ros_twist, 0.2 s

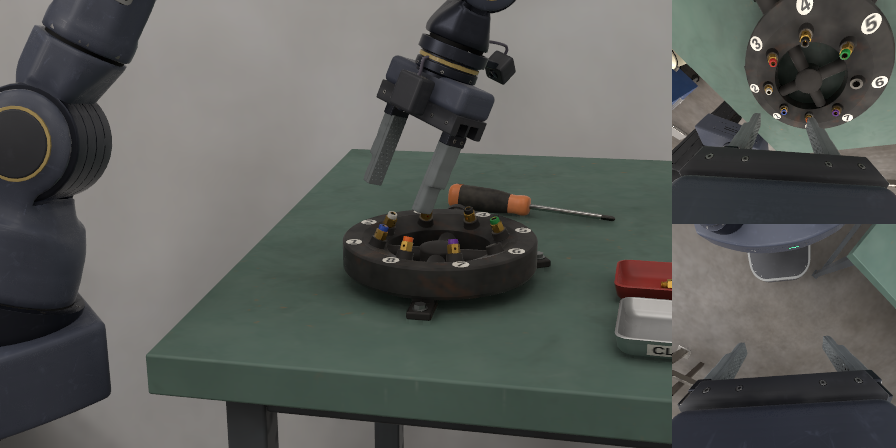R 377 11 295, 0 0 -100, 0 100 0, 110. L 172 533 100, -12 -36 -93, 96 19 -19, 66. Camera 1119 -15 408, -85 43 -30, 45 89 -2

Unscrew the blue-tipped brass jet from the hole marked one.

right_twist: {linear: {x: 0.000, y: 0.000, z: 0.000}, angular: {x: 0.00, y: 0.00, z: 0.00}}
right_gripper: {position: 0.110}
left_twist: {linear: {x: -0.009, y: -0.019, z: -0.051}, angular: {x: 0.01, y: -0.02, z: -0.08}}
left_gripper: {position: 0.062}
